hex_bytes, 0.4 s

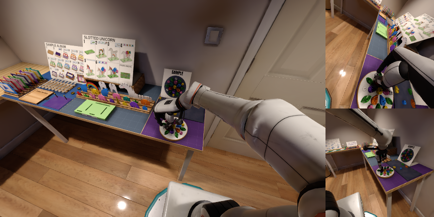R 5 547 410, -1 100 0, -85 -1 52, 2, tips 22 49 177, 23 81 178, 9 62 97, -14 58 87, -31 57 78. Camera 611, 0 71 70, 100 0 0

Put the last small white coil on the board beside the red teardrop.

7FF80D81E800800800FFD800800800800800800800800800800800800800800800
